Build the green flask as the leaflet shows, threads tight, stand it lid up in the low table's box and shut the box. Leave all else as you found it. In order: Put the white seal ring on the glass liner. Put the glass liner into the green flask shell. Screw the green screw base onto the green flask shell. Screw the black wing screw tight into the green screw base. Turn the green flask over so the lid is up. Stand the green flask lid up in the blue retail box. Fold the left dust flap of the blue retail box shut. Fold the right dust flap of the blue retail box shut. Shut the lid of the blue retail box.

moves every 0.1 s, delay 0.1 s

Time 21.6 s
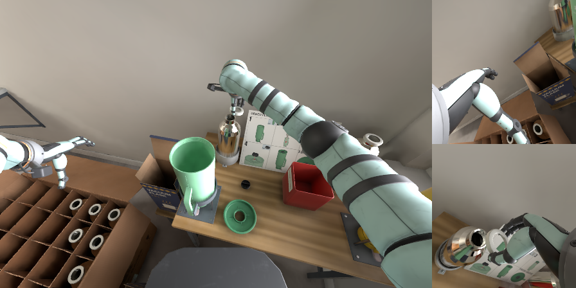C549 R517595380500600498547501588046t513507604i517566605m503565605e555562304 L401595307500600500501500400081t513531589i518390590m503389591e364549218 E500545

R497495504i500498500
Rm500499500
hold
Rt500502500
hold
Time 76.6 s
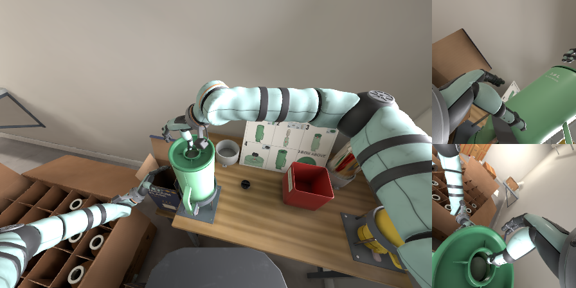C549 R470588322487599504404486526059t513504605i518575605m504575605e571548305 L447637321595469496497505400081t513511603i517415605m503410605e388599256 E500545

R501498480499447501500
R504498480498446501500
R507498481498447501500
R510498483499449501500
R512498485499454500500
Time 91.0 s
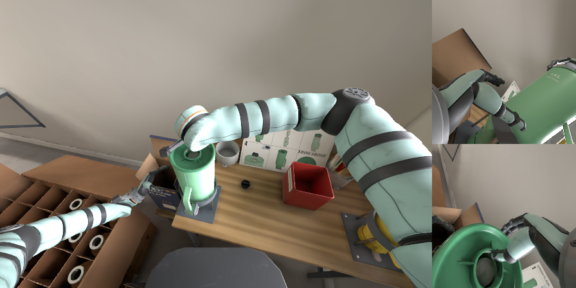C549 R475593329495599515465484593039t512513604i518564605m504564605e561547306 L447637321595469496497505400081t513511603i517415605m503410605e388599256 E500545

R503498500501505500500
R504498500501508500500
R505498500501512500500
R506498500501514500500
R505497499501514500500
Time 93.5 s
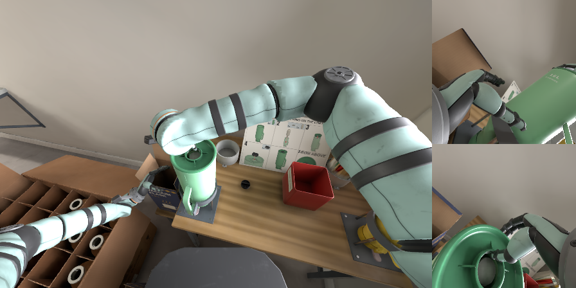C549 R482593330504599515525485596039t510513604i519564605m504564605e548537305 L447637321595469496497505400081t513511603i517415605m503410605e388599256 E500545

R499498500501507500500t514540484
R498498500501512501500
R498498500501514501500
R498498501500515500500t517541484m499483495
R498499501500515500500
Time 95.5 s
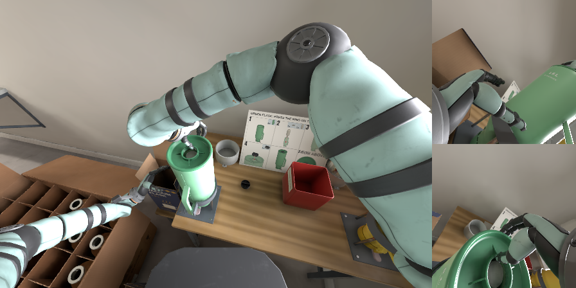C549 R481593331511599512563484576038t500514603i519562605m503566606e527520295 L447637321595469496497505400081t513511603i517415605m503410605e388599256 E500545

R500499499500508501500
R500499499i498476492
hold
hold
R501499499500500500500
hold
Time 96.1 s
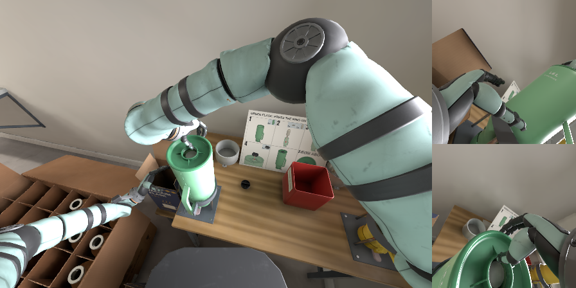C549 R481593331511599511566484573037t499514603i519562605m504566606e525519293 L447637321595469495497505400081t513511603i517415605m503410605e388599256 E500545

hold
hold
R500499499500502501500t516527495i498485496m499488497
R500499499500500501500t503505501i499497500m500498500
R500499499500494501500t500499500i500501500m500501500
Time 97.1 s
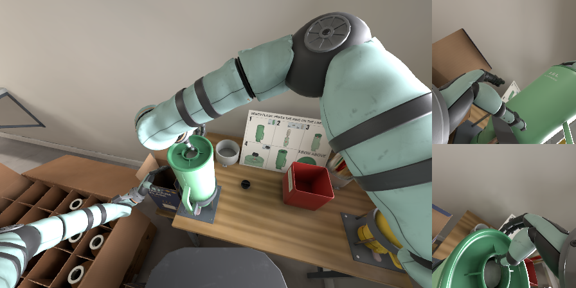C549 R481593331507599514547485587044t500510602i519565605m503568606e532518296 L447637321595469495497505400081t513511603i517415605m503410605e388599256 E500545

R501493499500505500500t510495502i499507500m500506499
R502488499500509500500t508500501i499502500m500501499
R506483501498512500500m500497500
R512480503494512500500t503503500
R526485508488505501500
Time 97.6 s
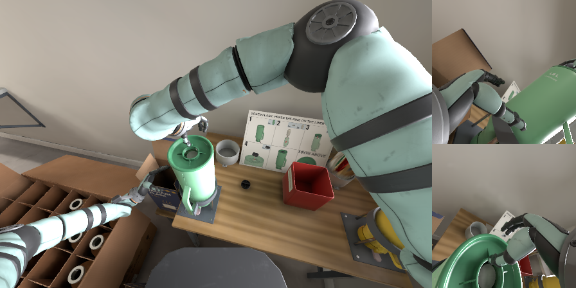C549 R483587332510599508561488579055t511505604i518572605m503573605e531515294 L447637321595469496497505400081t513511603i517415605m503410605e389599256 E500545

R539494512483496502500e548505516
R549507513482489503500e561518520
R552518511483486504500
R549528507488487504500
R544535503493490504500
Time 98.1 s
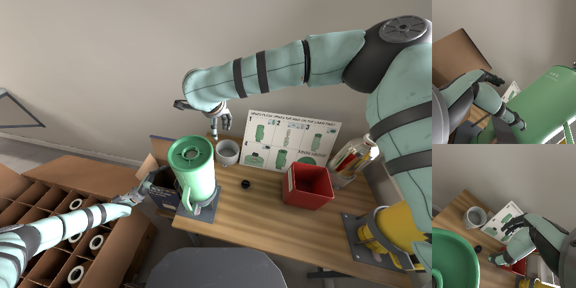C549 R505591337506598481547514587053t512506604i518572605m503572605e556520301 L447637321595469496497505400081t513511603i517415605m503410605e388599256 E500545

R538540500497492504500
R535544498501493504500
R532548496505495503500
R530549494507496502500
R527550492508497502500
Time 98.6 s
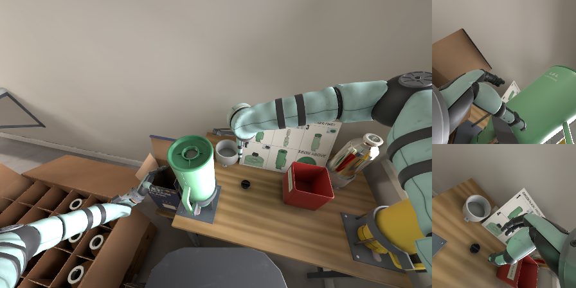C549 R526619336502599483533515593053t512506604i518572605m503572605e583541301 L447637321595469496497505400081t513511603i517415605m503410605e388599256 E500545

R524551491510498502500
R520550492510498502500
R515549492509498502500
R510545494507499501500
R505541497504500500500
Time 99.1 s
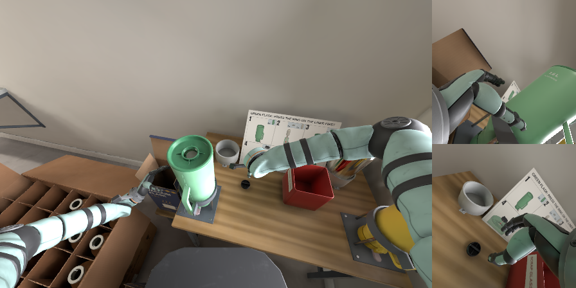C549 R535644333499600498529503596053t512506604i518572605m503572605e590558298 L447637321595469495497505400081t513511603i517415605m503410605e388599256 E500545

R502537499
R500533499
R500524500e492517498
R501514500e494509500
R500505499e497504500
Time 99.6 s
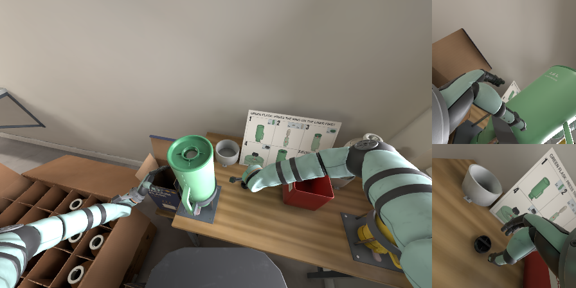C549 R536662333500600499529501596053t512506604i518572605m503572605e586572296 L447637321595469496497505400081t513511603i517415605m503410605e388599256 E500545

R500500499e499501500
Re499500500
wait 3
R501499500
hold
R500498500
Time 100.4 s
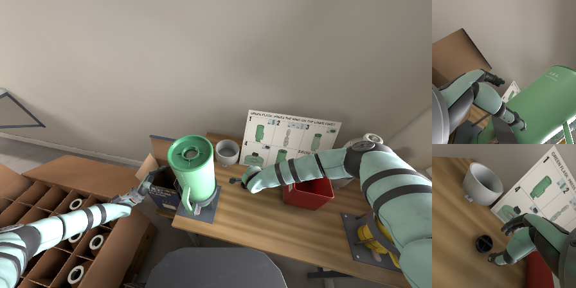C549 R536663333500600500529500596053t512506604i518572605m503572605e586573296 L447637321595469495497505400081t513511603i517415605m503410605e388599256 E500545

hold
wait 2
R500500499t500507501i500495500m500494500
R500501499t500512501i500489500m500489500
R501503500t500513500i500488500m500488500
R501504500t500511500i500488500m500488500
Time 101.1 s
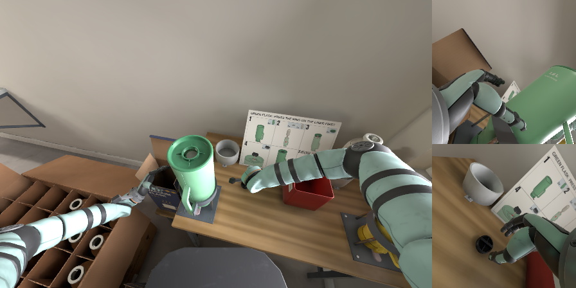C549 R535664334500600500529500596039t512514605i518565606m503565606e585574296 L447637321595469496497505400081t513511603i517415605m503410605e388599256 E500545

R500505500500499500500t500511500i500489500m500489500
R500506501t500503500i500494500m500494500
R500506501501499500500t500504500i500495500m500496500
R501506501t500503499i499496499m500498499
R501506501t501510497i499492498m500496498
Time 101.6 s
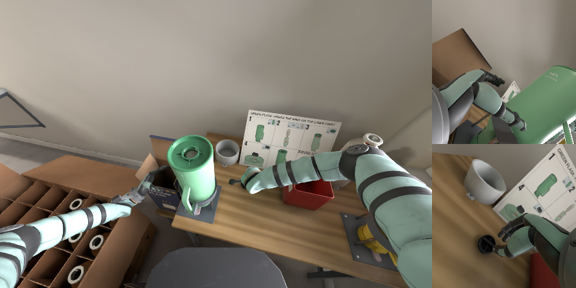C549 R535667334500600500528500596018t512523605i518554606m503554606e584576295 L447637321595469496497505400081t513511603i517415605m503410605e388599256 E500545

R500506501500499500500t500502499i500498499m500499499
R500505500t501507498i500496499m500497499
R500505500t500497501i500504501m500501501
R501506501500499500500t500501500i500501500
R501506501t499496502i500504501m500502501e495503501
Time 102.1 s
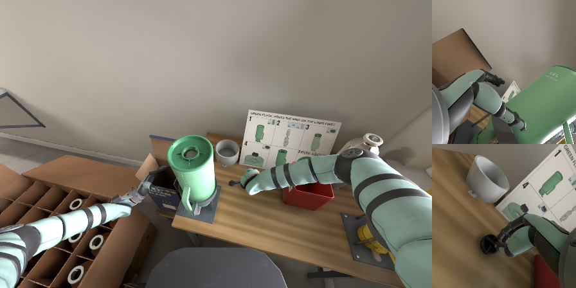C549 R535671335500600500527500596006t513531603i518548604m503550604e583579295 L447637321595469496497505400081t513511603i517415605m503410605e388599256 E500545

R500507500e494503500
R500507500
R500507500t500499500
R500507499
R501505499
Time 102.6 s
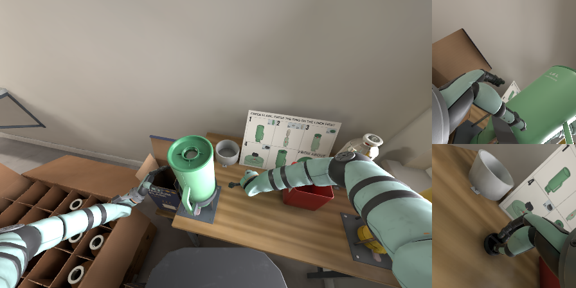C549 R535677336500600500526500596013t512527605i518552605m503552605e580582294 L447637321595469496497505400081t513511603i517415605m503410605e388599256 E500545

R501502499
hold
R501501500
hold
hold
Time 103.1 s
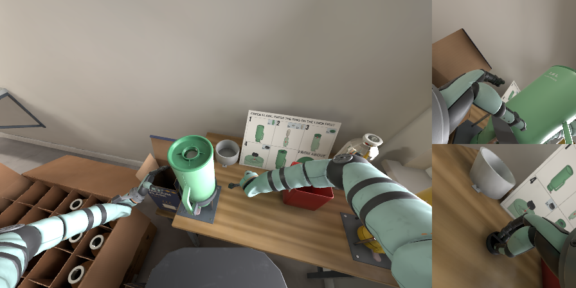C549 R535677336500600500526500596013t512527604i518552605m503552605e580583294 L447637321595469495497505400081t513511603i517415605m503410605e388599256 E500545

hold
R501501499t501501500i500498500m500498500
Rt500504500i500495500m500495500
hold
Ri500495500m500495500
Rt500504500i500500499m500500499
Rt501505500i500500499
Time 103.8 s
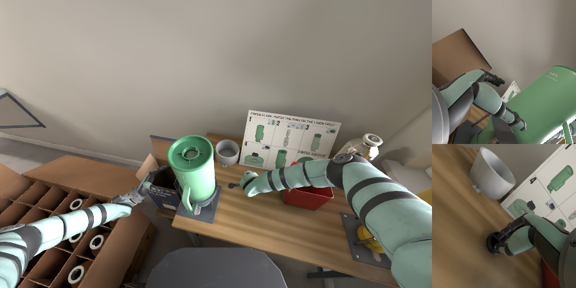C549 R535677336500600500526500596008t512528605i518549606m503549606e580582294 L447637321595469495497505400081t513511603i517415605m503410605e388599256 E500545

Rt501506500
Rt501507500
Rt501507499i500500501
Rt501507497i500497499m500498499
Rt501511495i500493497m500496498
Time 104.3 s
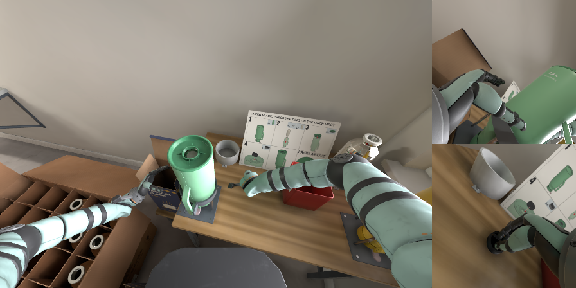C549 R535677336500600500526500596008t512531606i518551606m503551605e580582294 L447637321595469495497505400081t513511603i517415605m503410605e388599257 E500545

Rt502514494i499491496m500495498
Rt501511495
Rt501511496
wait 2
R501498499
R501494499
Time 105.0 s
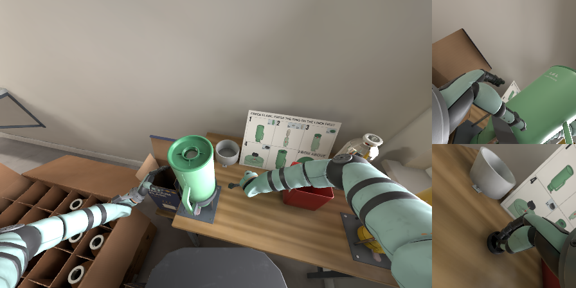C549 R535678336500600500526500596002t513536603i517549605m503550605e580583294 L447637321595469495497505400081t513511603i517415605m503410605e388599256 E500545

R501487500
R501480499501499500500
R501472497500498500500e510480506
R500464496500496500500e512473507
R499456496500494500500e515468505
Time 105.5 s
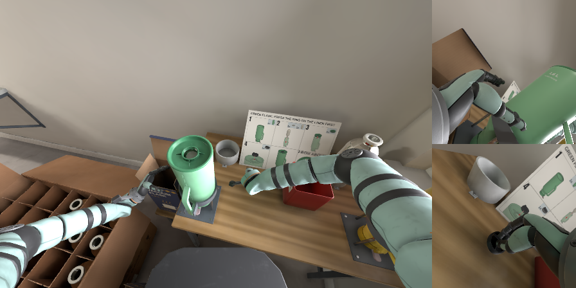C549 R535667335500600501524499597002t513536604i517549605m503550605e585574296 L447637321595469495497505400081t513511603i517415605m503410605e388599256 E500545

R498449495500493500500e517463504
R498445493499491500500e517459502
R498442493499489500500e517457499
R497440493499489500500e517455496
R496441492499488500500e514456494
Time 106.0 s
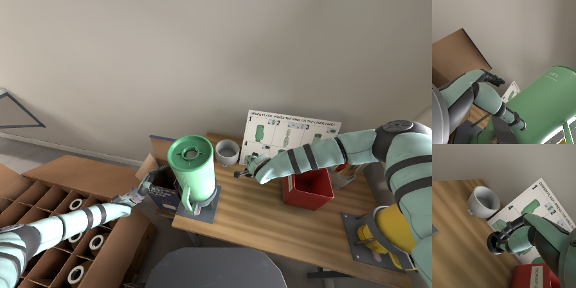C549 R534638333500600501508499600001t513536604i517549605m503550605e595552296 L447637321595469495497505400081t513511603i517415605m503410605e388599256 E500545

R493441491500486500500e511457492
R491442490500484500500e511458489
R489442490499481500500e510459486 Le501501501
R487442490499480500500e507461485
R485444489500479500500
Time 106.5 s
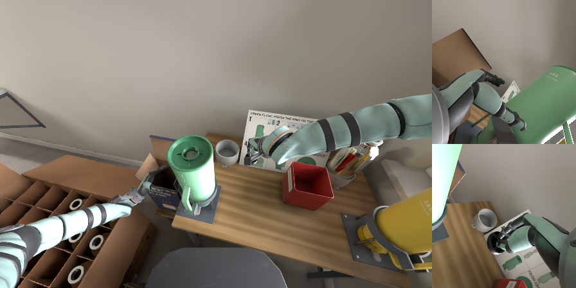C549 R530610329499600501481499598001t513536604i517549605m503550605e600533291 L447637321595469495497505400081t513511603i517415605m503410605e388599256 E500545

R482446489500478500500
R475452490499477500500
R467460491499476500500
R458471492500475500500
R450481492500474500500
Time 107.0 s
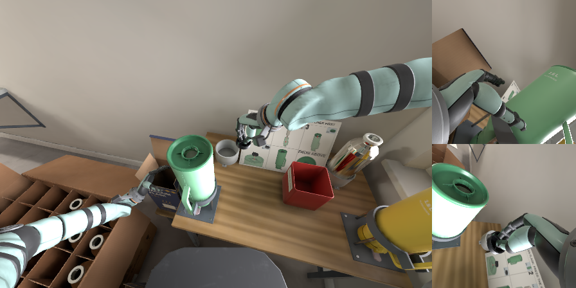C549 R517584323500600501443500582001t513536604i517549605m503550605e599517286 L447637321595469495497505400081t513511603i517415605m503410605e388599256 E500545

R445489492500473500500
R444495492500473501500
R450499492500476501500
R459502493500480501500
R471502495500485502500
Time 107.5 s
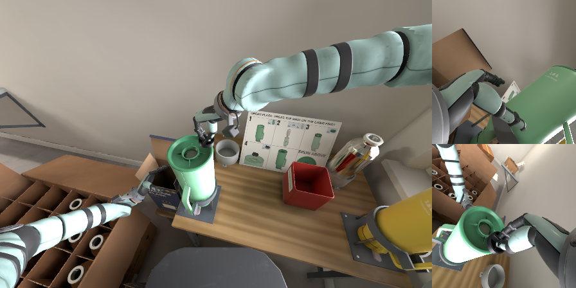C549 R487579319501600500410501543001t513536604i517549605m503550605e578519298 L447637321595469496497505400081t513511603i517415605m503410605e388599256 E500545

R482501496500490502500
R492501497
hold
hold
hold
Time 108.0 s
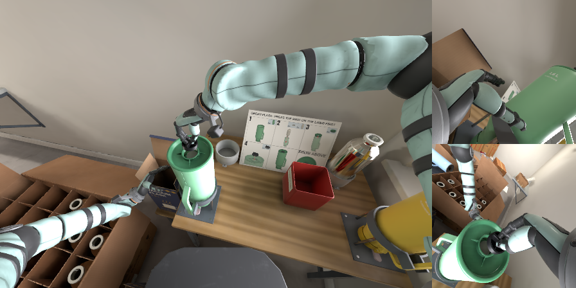C549 R480580318499600500405499531001t513536604i517549605m503550605e574522300 L447637321595469496497505400081t513511603i517415605m503410605e388599256 E500545

hold
R500500499499500500500
R500502500498500501500e499502501
R500505500496500502500
R500507499495500502500
R500508499494500502500t500510496m501496498
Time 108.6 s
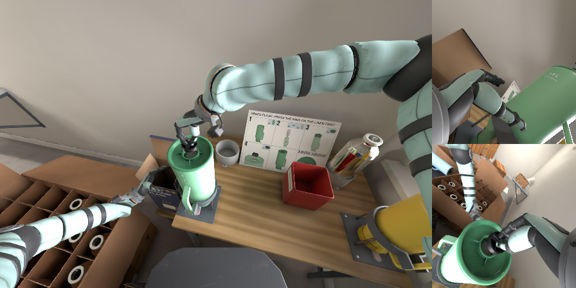C549 R479583318498600495405499531001t513536604i517549605m503550605e574524300 L447637321595469495497505400081t513511603i517415605m503410605e388599256 E500545

R499508500494500502500
R500507500496500502500
R501505499498500501500
R501504499
R501503499
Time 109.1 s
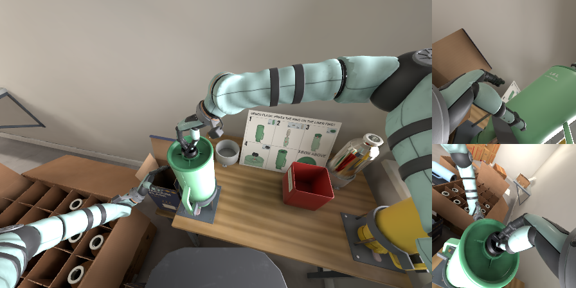C549 R479587318495599488405499531001t512535604i517549605m504550604e574530302 L447637321595469496497505400081t513511603i517415605m503410605e388599256 E500545

R501503500
R501502500
R502500500
R502500501
R502500501
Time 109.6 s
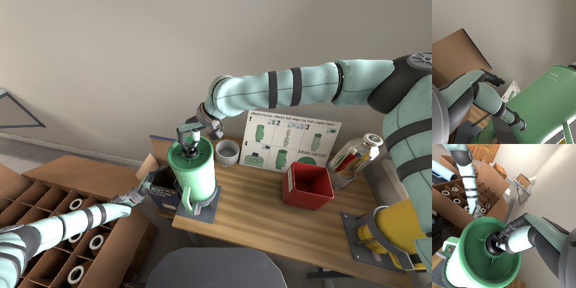C549 R479589319495599488405499531001t512535604i517549605m504550604e574531302 L447637321595469496497505400081t513511603i517415605m503410605e388599256 E500545

R502499501
R501499500502500499500
R501500499504500499500
R501501497506500499500
R500501496506500498500
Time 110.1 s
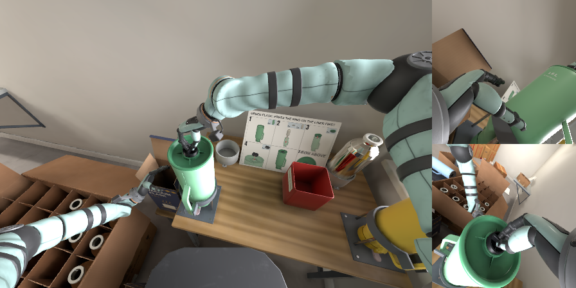C549 R479590319497600493405499531001t512535604i517549605m504550604e573530302 L447637321595469495497505400081t513511603i517415605m503410605e388599256 E500545

R500501497506500498500
R500501497505500498500
R500502497503500499500
R501502497
R501502498
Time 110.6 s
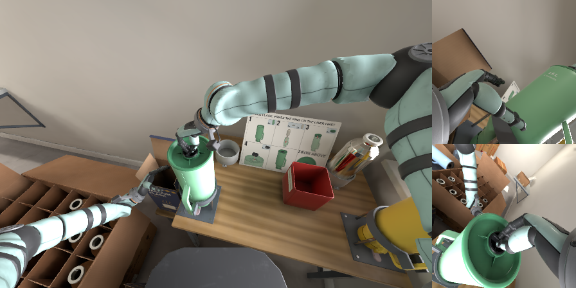C549 R479591318499600500405499531001t512535604i517549605m504550604e572528302 L447637321595469495497505400081t513511603i517415605m503410605e388599256 E500545

hold
R501500498
hold
hold
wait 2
Re502511502
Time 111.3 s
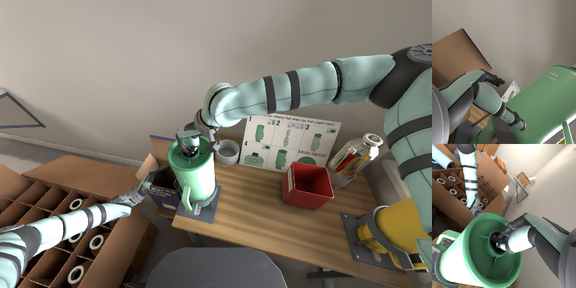C549 R479592318499600500405499531001t512535604i517549605m504550604e572528302 L447637321595469496497505400081t513511603i517415605m503410605e388599256 E500545

Re504518503
R501501499500505500500e503512502
R501501499500512500500e498503501
R500501499500524500500t502510496i501493498
R500501499501535500500
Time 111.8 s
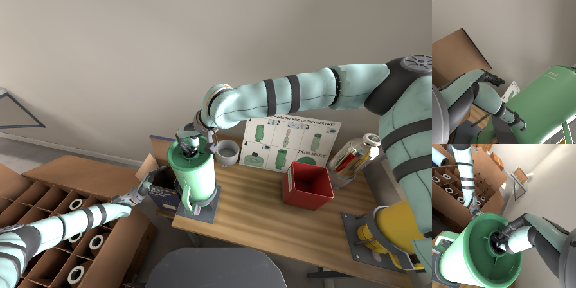C549 R479591318500600500410500544001t511536603i517548604m504550605e571530303 L447637321595469495497505400081t513511603i517415605m503410605e388599256 E500545

R500501499501542500500
R500501499500547500500t503510496i499495498m499495498
R499501499500548500500
R500501499501548500500
R500501499501548500500
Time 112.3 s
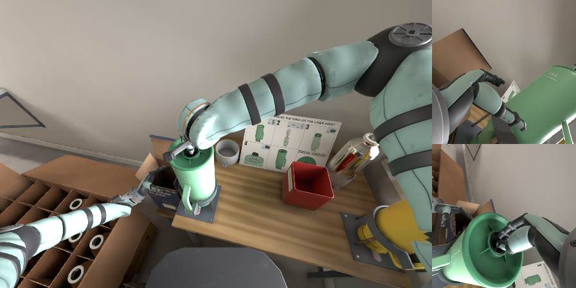C549 R478592318500600500463500593001t512535603i518548605m503550604e557521302 L447637321595469495497505400081t513511603i517415605m503410605e388599256 E500545

R500501500501548500500
R501501500501546499500
R501500499501544499500
R501500499501536500500
R501500499500524500500e480503493
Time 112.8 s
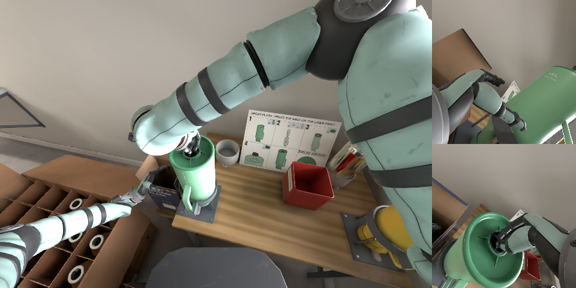C549 R479592319501600501553498585001t512536603i518549605m503549604e529510291 L447637321595469496497505400081t513511603i517415605m503410605e388599256 E500545

R502500499500513500500
hold
R501500498500501500500
hold
hold
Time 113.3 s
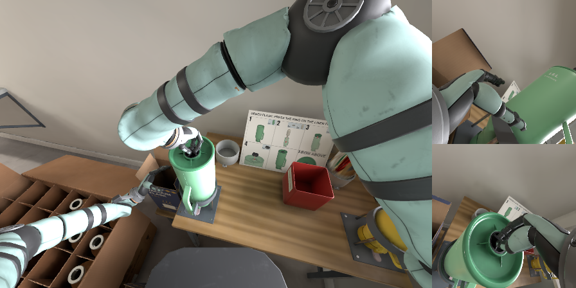C549 R479592319501600501567499575001t512535603i518549605m503549604e526511290 L447637321595469495497505400081t513511603i517415605m503410605e388599256 E500545

Rt502509497i500494498m501497499
Rt501504499i500497500m500498500
Rt500499500i500501500m499500500
Rm500501500
Rt500498500i500502500m500502500
Ri500502500m500502500
hold
Rt501497501
Ri500499500m500499500
Rm500498500
hold
R501498499t501496501
R501495499t501496500
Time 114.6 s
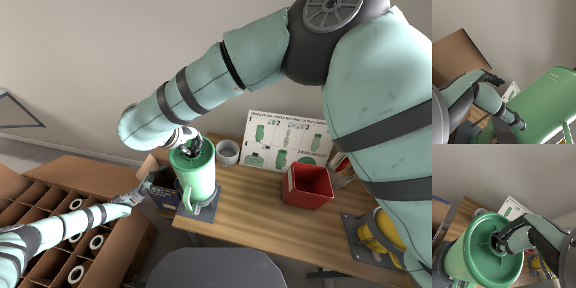C549 R479592319501600501567499575005t512533603i518551605m502551605e526511290 L447637321595469495497505400081t513511603i517415605m503410605e388599256 E500545

R501491499500497500500t501498500
R501487498500491500500t500501500
R501489498500480500500t500498500m501501500
R501492499500467500500t500497500i500501500e533506516
R502496499499457500500
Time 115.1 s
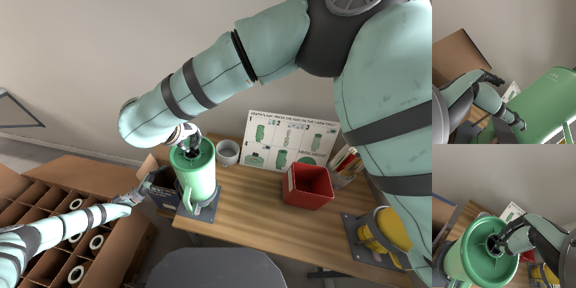C549 R479588319501600501548499588008t513530604i518550605m503551605e536510293 L447637321595469495497505400081t513511603i517415605m503410605e389599256 E500545

R502499499499451501500m500501500
R502500499499448501500t500498501
R501499499499447501500
R501499498499447501500i500501500
R501500498500447500500
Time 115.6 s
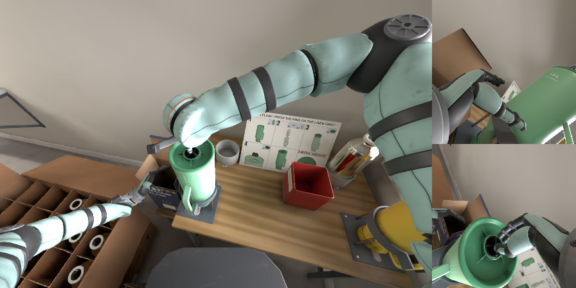C549 R478587318501600500456501590013t512527605i518551605m503552605e563526303 L447637321595469496497505400081t513511603i517415605m503410605e388599256 E500545

R501500499500447501500
R501499499499447501500
R502499500499448501500
R501499500499447501500
R500499499499447501500
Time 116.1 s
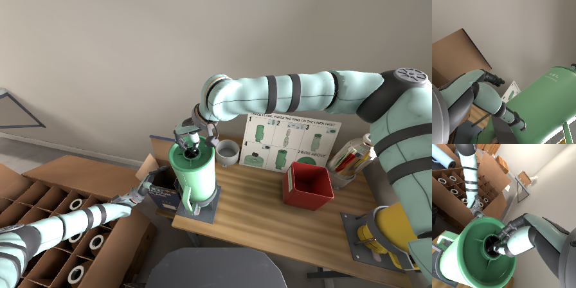C549 R479588318501600500402501521013t512526605i518552605m503552605e573539304 L447637321595469496497505400081t513511603i517415605m503410605e388599256 E500545

R500499498499447501500
R501499498499448501500
R500499497499452500500
R500499497499461500500
R500498498499473500500
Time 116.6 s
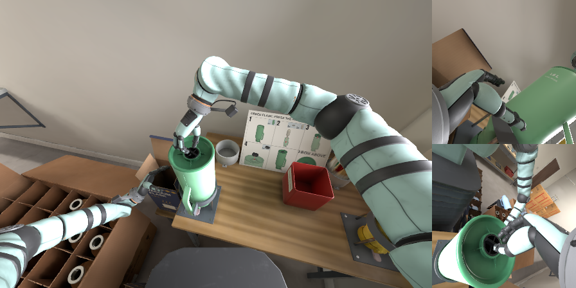C549 R479588318500600501428500431013t512526605i518552605m503552605e559550305 L447637321595469496497505400081t513511603i517415605m503410605e388599256 E500545

R501498498500486500500
R502498498500495499500
hold
hold
hold
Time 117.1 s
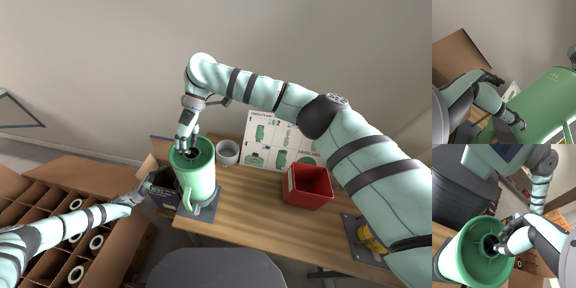C549 R479588318500600500448500414013t512526605i518552605m503552605e552549305 L447637321595469496497505400081t513511603i517415605m503410605e388599256 E500545

hold
hold
R501499498
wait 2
R502501499
R503503499
R503506499
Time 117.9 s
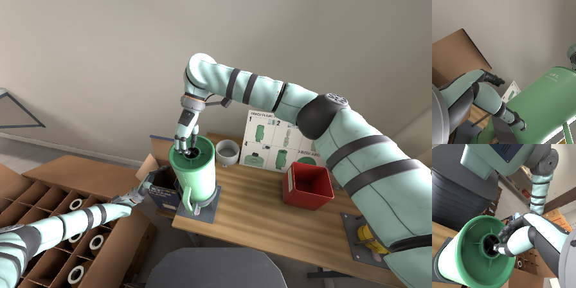C549 R479588318500600500448500414013t512526605i518552605m503552605e552550305 L447637321595469495497505400081t513511603i517415605m503410605e388599256 E500545

R503509499
R502507499
R501504499
R501502499
hold
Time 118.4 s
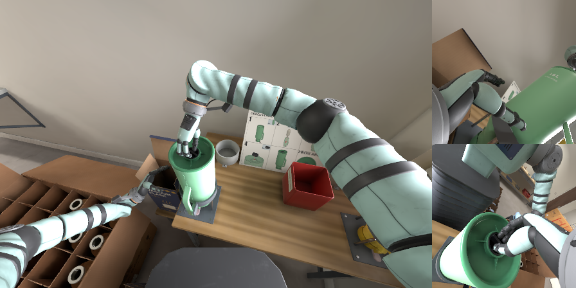C549 R479592318500600500448500415013t513527605i518552605m503552605e553552305 L447637321595469495497505400081t513511603i517415605m503410605e388599256 E500545

hold
R501502499500500501500
hold
hold
Rt500503500i500498500m500498500
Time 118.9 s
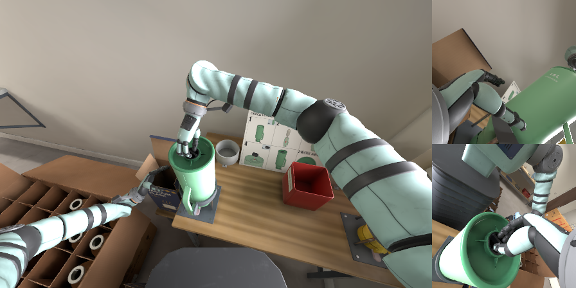C549 R479592318499600500448500415013t513527604i518552605m503552605e553553306 L447637321595469495497505400081t513511603i517415605m503410605e388599256 E500545

Rt500505500i500496500m500496500
hold
Rt499504500i500496500m500496500
Rt499505500i500501500m501496501
Rt499506500i500501500m501500501
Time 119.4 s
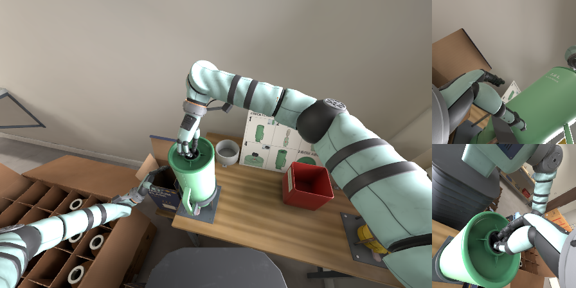C549 R479592318500600500448500415007t514530605i518550606m503548605e553552306 L447637321595469495497505400081t513511603i517415605m503410605e388599256 E500545

Rt499507500m500501500
Rt500511496i499492498m500496498
Rt501520491i499485495m500492496
Rt502527485i499480492m501488495
Rm501491495
